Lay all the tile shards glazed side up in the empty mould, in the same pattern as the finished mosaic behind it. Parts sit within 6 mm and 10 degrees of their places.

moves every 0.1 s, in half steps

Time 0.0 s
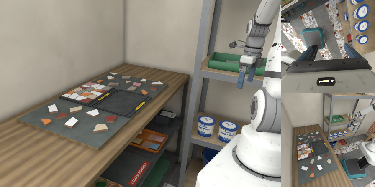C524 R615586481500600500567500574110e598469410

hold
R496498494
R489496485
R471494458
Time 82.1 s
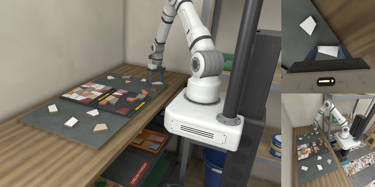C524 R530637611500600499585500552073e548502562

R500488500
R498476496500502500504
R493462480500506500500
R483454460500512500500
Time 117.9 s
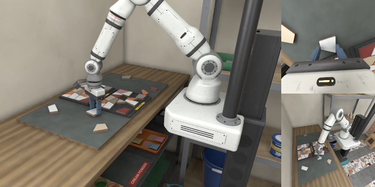C524 R451635502500600500434500575051e501498497

R527468511500536500500
R548470519500566500500
R568478526498592499500
R578490529498604499500
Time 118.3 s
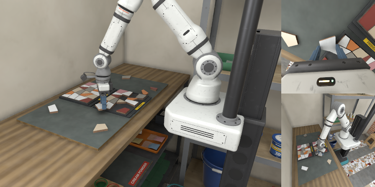C524 R462630506500600499482501598051e508492499

R578500529501606498500
R568506526501594498500
R554508521500574500500
R535506514500548500500
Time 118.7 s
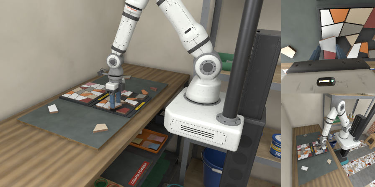C524 R475631511500600500542500591051e513488503

R518504506500526500500
hold
hold
R500500500
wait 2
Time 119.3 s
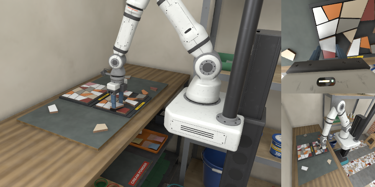C524 R476632511500600500548500588051e513488504

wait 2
R501502498501500498500
R503508500
R503512500501500498500
R502514501
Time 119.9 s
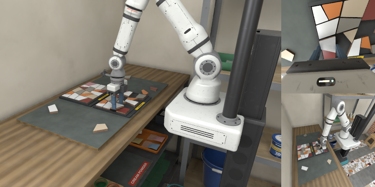C524 R477633511501600500548499588051e512489504

R500510500
R500506500
hold
R500500500
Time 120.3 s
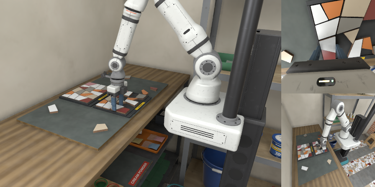C524 R477635511501600501548499588051e511490504

hold
hold
R500500500500500500510
R500500500500500500505
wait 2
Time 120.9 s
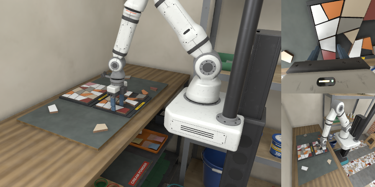C524 R477635511501600501548499588056e511490504

hold
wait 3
R500492500
R498484499
R486474499500504500500
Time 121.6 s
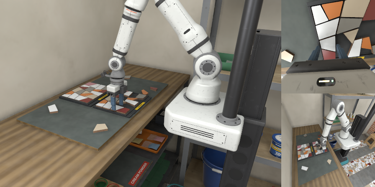C524 R476634511501600501548499588056e512489504

R468470499500508500500
R432474496500514500500
R400480497500518500490
R378490495500522500500
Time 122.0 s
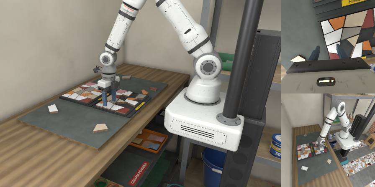C524 R463628511501600501556499583056e510490502

R371496495499524502500
R369498494499526502500
R369500494500526503500
R368502495500524503500
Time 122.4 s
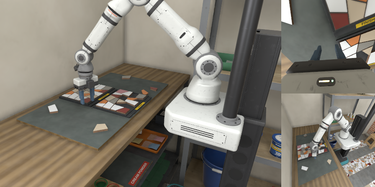C524 R439627510501600500569499573046e499501501

R370504496499524502500
R371510495499526502500
R374516494500524503500
R391522495500520503500
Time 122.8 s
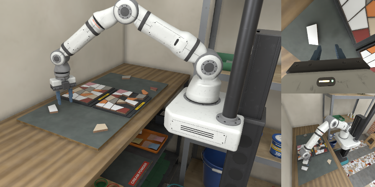C524 R409629508501600500582499557046e486520500

R414524498499516502500
R446520499499510502500
R471512498502506501500
R490504500
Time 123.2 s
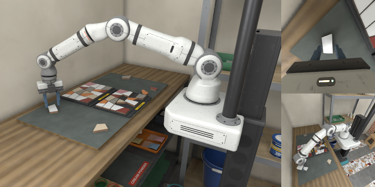C524 R396634508501600500587499550046e479535500

hold
hold
R500500500
hold
hold
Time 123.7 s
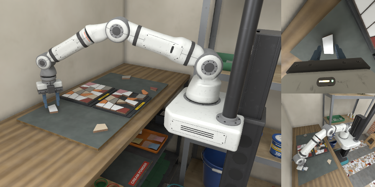C524 R395634508500600500587499550046e479535500

R500506500
R500512500
R500516500
R500514500
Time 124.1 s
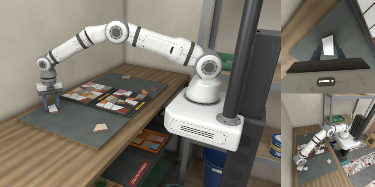C524 R395637508500600500587499550046e479537500

R500510500
R500504500499500502485
hold
hold
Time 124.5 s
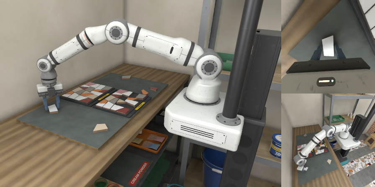C524 R395637508500600500587500550041e479537500

hold
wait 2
R500498500500500500492
R502488501
R506476502500498500500
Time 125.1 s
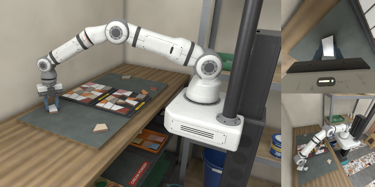C524 R395637508500600500587500550036e479537500

R520460507500488500500
R538452516500474500500
R570454533501454498500
R598466547501438498500
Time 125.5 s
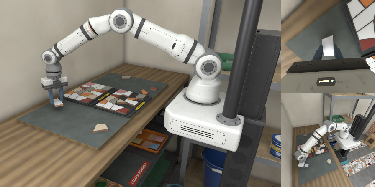C524 R401629510500600500579500561036e484524502

R614480551500428500500
R619492552498424499500
R619500552500422497500
R620500553501420498500
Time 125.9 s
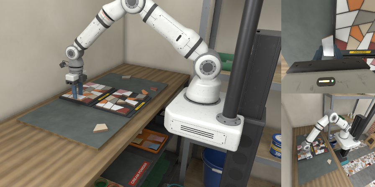C524 R428626523500600499531501595036e496506508

R620500553501420498500
R620498553501422498500
R617500554501422498500
R619500555501422498500
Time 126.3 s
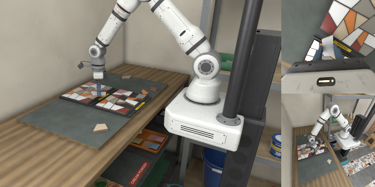C524 R453626534500600500475500597036e508495514

R620500553501422498500
R619502552500422500500
R616510553500422500500
R614516551501424498500
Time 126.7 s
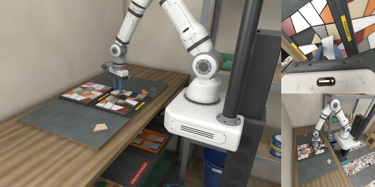C524 R478627545500600499427500568036e520488522

R599518545501434498500
R577518534501448498500
R547516523501466498500
R524512511501482498500
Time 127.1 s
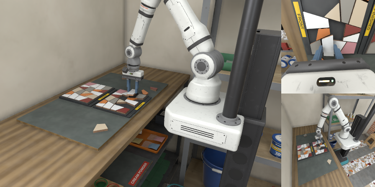C524 R495631553500600500406500535036e526488529

R509506504
R502502501500498500500
R500500500
hold
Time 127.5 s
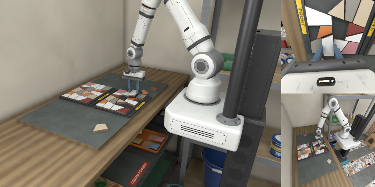C524 R496632553501600500405501532036e525488530

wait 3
R500502500
R500506500
R500512500
R500516500
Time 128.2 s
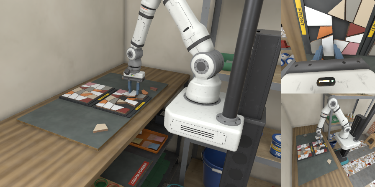C524 R496633553501600500405501532036e525489530

R500512500
hold
hold
R502500501
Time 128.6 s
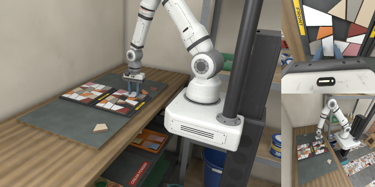C524 R496635553501600500405501532036e524490531

hold
hold
R501500498500500500510
R501500498500500500505
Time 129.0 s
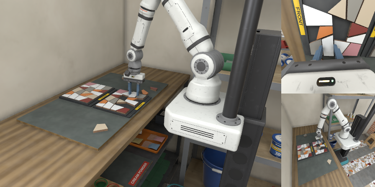C524 R496635553501600500405501532041e524490531

hold
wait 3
R500492500
R499484502
R496474515
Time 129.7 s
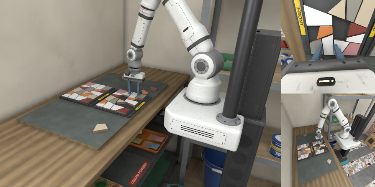C524 R496633554501600500405501532041e524489530

R493470535500498500500
R487472570500494500500
R481480601500492500527
R477490623500492500500
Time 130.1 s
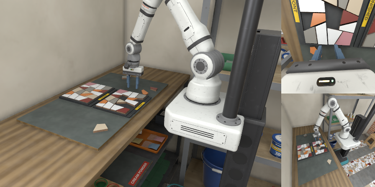C524 R494628564501600500405501530041e528489534

R475496632500492500500
R474500633500490500500
R474500633500490500500
R476502635502490501500
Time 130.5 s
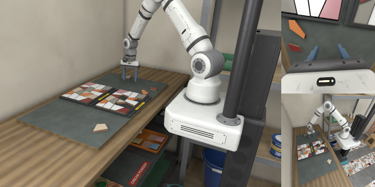C524 R488627595501600499403501522068e527499548

R476504635502490501500
R475510632502490501500
R474516626503492500500
R478522609503492500500
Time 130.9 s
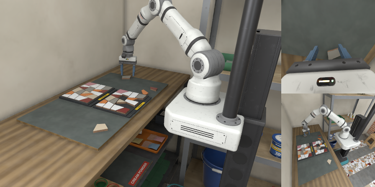C524 R482629623501600499401501516068e525516562

R484524588502494501500
R488520556502496501500
R494514528
R497506510
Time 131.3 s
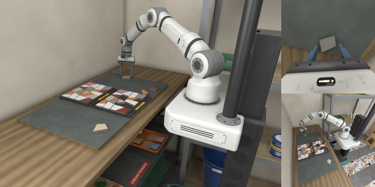C524 R480634636500600499401501512068e524529568

hold
hold
hold
hold
hold
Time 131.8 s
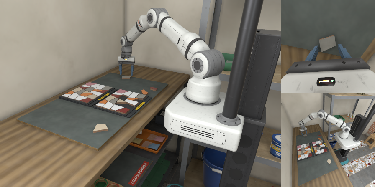C524 R480634636500600500401500512068e524529569

R500506497
R500514497
R498518499
R500514500
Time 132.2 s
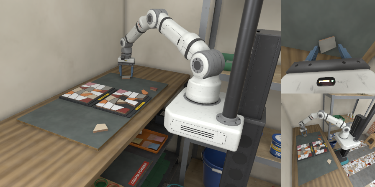C524 R479636636500600500401500512068e523530569

R501508498
R501504498500500500485
hold
hold
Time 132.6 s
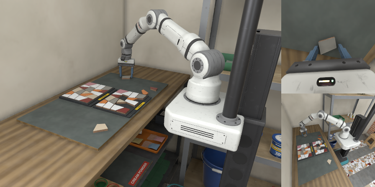C524 R479638636500600500401500512066e523531569

hold
hold
hold
R500498500500500500492
R500488500
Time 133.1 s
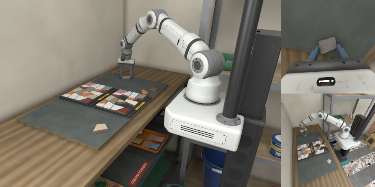C524 R479637636500600500401500512058e523531569

R501474496500502500500
R502460481500514500504
R503452460500528500500
R503456427500548500500
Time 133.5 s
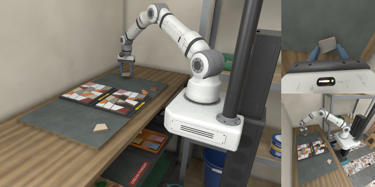C524 R480629630500600500404500526058e524523566

R503466397500568500500
R503482380498580499500
R506494376497582500500
R506500376497584500500
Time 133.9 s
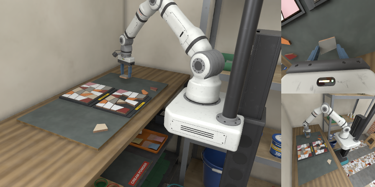C524 R481626605500600500433500575058e524506553

R506498374500584500500
R504498372498586499500
R504500375497586500500
R506502376497584500500
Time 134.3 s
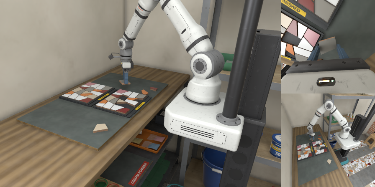C524 R482626579500600500489500599058e524495540

R504504375500584500500
R504508375500584500500
R505514381497582500500
R503518400497570500500
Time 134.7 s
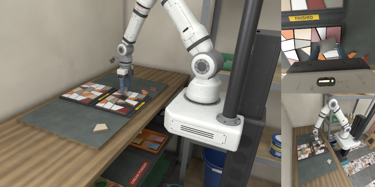C524 R483628553500600500547500588058e522489528

R503520420498556499500
R501516448500536500500
R501510473499520502500
R500504490
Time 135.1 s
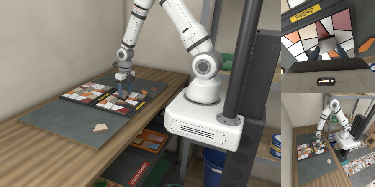C524 R483631544500600500566500575058e519489523

hold
hold
hold
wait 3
R499504502501500498500
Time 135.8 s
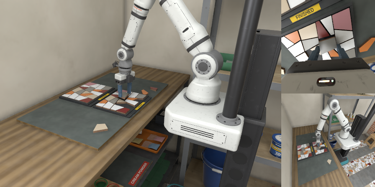C524 R483631544500600499566500575058e519489523

R499510502
R500514500
R500514500
R500510500
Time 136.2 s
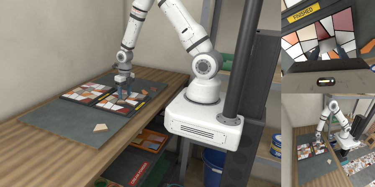C524 R483634544501600500566500575058e517491524

R500504500
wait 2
R500500500500500500510
R500500500500500500505
hold
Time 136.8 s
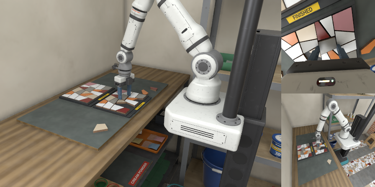C524 R483635544501600500566500575061e517491524

hold
hold
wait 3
R500492500
R503486502
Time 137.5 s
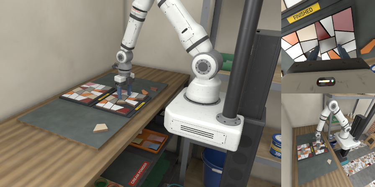C524 R483634544501600500566500575063e517491524

R511478508
R524474518
R547474541
R570480560500498500479
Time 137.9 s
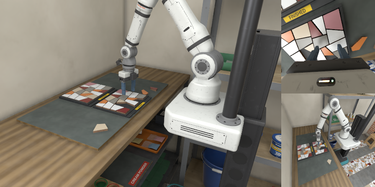C524 R488629548500600500566500575063e523487525

R584490571
R588498576
R589502578500498500500
R591504579
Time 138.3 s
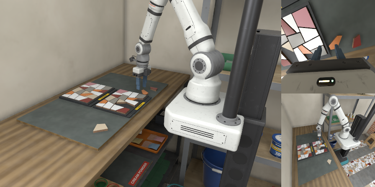C524 R506628564500600499565501576044e534486534

R591508579
R586514575501498498500
R574520564
R559520552
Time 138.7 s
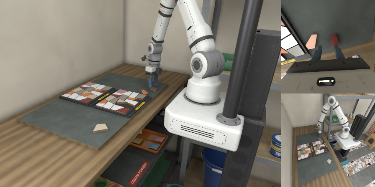C524 R525631580500600499564501577042e544488545

R537516533
R520512517
R508506506
hold
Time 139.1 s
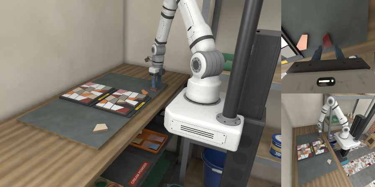C524 R529634584500600499564500577042e546490549

R500500500
hold
hold
R500508500500498500500
R500514500
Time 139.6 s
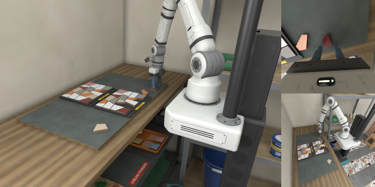C524 R529635584500600499563500578042e546491549

R499516502
R499514502
R500510500
R500504500500500500485
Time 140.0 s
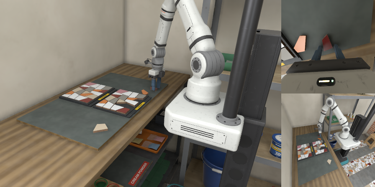C524 R529637584500600499563500578042e545493552

hold
hold
hold
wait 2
R500498500500500500493
